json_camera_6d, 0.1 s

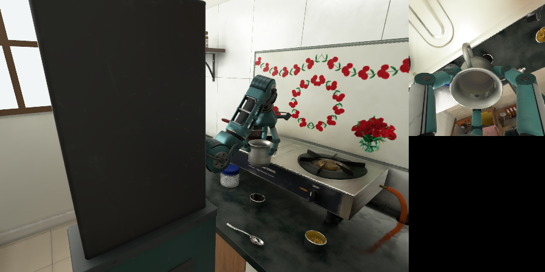R 214 46 798, 0 95 31, -42 28 -87, 70, tips 0 -42 152, 36 21 152, -40 23 152. Base. Camera 503, 0 -95 -30
{"arm": {"position": [0.214, 0.046, 0.798], "rotation": [0.909, 0.124, -0.397, -0.416, 0.279, -0.865], "gripper": 0.070, "thumb": [0.000, -0.042, 0.152], "index": [0.036, 0.021, 0.152], "middle": [-0.040, 0.023, 0.152]}, "base": [0.000, 0.000, 0.000]}

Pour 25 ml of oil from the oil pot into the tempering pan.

{"arm": {"position": [0.215, 0.077, 0.756], "rotation": [0.889, 0.137, -0.437, -0.458, 0.278, -0.844], "gripper": 0.055, "thumb": [0.000, -0.017, 0.144], "index": [0.005, 0.003, 0.139], "middle": [-0.008, 0.004, 0.140]}, "base": [0.000, 0.000, 0.000]}
